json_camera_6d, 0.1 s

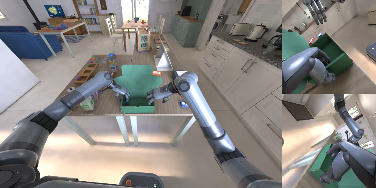R 97 47 576, -6 48 87, -100 1 -8, 72, tips 17 2 124, 28 91 125, 6 91 124, -17 92 121. L -136 45 711, 1 70 71, -100 1 1, 30, tips 17 -23 123, 26 -69 125, 6 -70 125, -15 -70 121. Base. Head 4 45. Camera 1421, 0 -70 -71
{"right": {"position": [0.097, 0.047, 0.576], "rotation": [0.049, 0.876, -0.480, -0.997, 0.013, -0.077], "gripper": 0.072, "thumb": [0.017, 0.002, 0.124], "index": [0.028, 0.091, 0.125], "middle": [0.006, 0.091, 0.124], "ring": [-0.017, 0.092, 0.121]}, "left": {"position": [-0.136, 0.045, 0.711], "rotation": [0.001, 0.713, -0.701, -1.000, 0.007, 0.007], "gripper": 0.030, "thumb": [0.017, -0.023, 0.123], "index": [0.026, -0.069, 0.125], "middle": [0.006, -0.070, 0.125], "ring": [-0.015, -0.070, 0.121]}, "base": [0.000, 0.000, 0.000], "head": [0.069, 0.792]}

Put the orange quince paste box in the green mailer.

{"right": {"position": [0.097, 0.047, 0.576], "rotation": [0.049, 0.876, -0.479, -0.997, 0.013, -0.077], "gripper": 0.072, "thumb": [0.017, 0.002, 0.124], "index": [0.028, 0.091, 0.125], "middle": [0.006, 0.091, 0.124], "ring": [-0.017, 0.092, 0.121]}, "left": {"position": [-0.136, 0.034, 0.701], "rotation": [0.001, 0.713, -0.701, -1.000, 0.007, 0.007], "gripper": 0.034, "thumb": [0.017, -0.021, 0.123], "index": [0.026, -0.072, 0.125], "middle": [0.006, -0.071, 0.125], "ring": [-0.015, -0.071, 0.121]}, "base": [0.000, 0.000, 0.000], "head": [0.067, 0.794]}
